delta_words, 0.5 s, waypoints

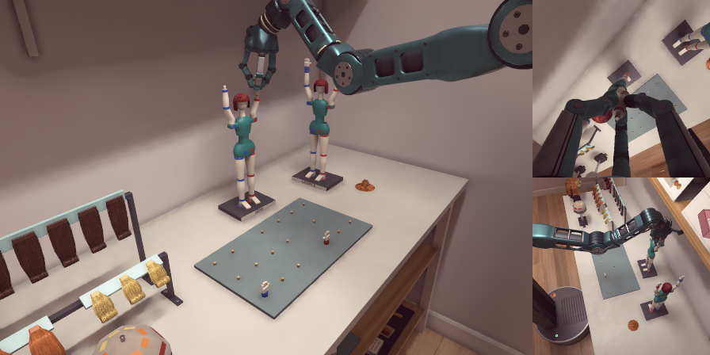R -33 217 1055, -17 98 9, 89 19 -42, 10, tips 0 -13 151, 11 6 151, -12 7 151. Base. Camera 596, -1 44 90, 100 2 0

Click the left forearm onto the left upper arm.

R right 1 down 7 tipaway 0 close 1t500519489i473487481m526488482 B500500500
